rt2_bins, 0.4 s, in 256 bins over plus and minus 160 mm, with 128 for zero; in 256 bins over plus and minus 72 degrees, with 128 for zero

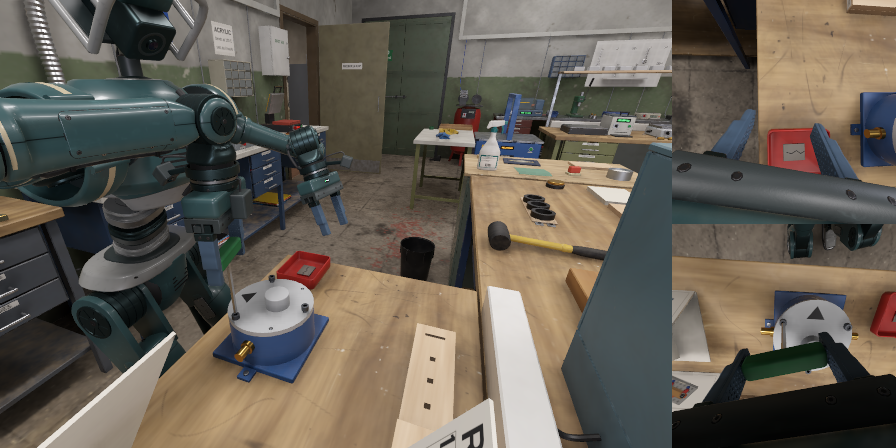R 312 -234 194, 0 0 -100, -9 100 0, 79. L 429 65 133, 37 -17 -91, -41 -91 0, 66. Base. Camera 545 -623 443, -15 90 -40, 99 16 0

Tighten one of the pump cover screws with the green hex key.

0 128 128 122 128 128 182 94 128 128 128 128 128 128 102 128 128 128
